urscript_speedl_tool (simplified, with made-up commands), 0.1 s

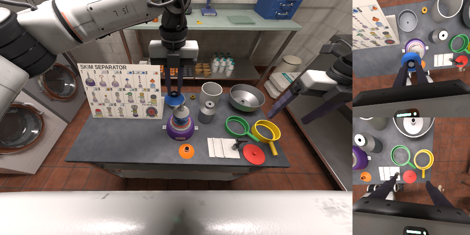R 399 340 244, 0 100 0, 98 0 -20, 104. L -8 304 337, -1 100 -1, 100 1 0, 24. Base. Camera 589, 0 81 58, 100 0 0

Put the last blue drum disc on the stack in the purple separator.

right: speedl(in_tool([0.000, 0.000, 0.000, 0.00, 0.00, 0.00]), a=5)
right: rq_move(47)
left: speedl(in_tool([0.034, 0.103, 0.028, -0.05, -0.02, 0.07]), a=5)
left: rq_move(218)
set_base([0.000, 0.000, 0.00])
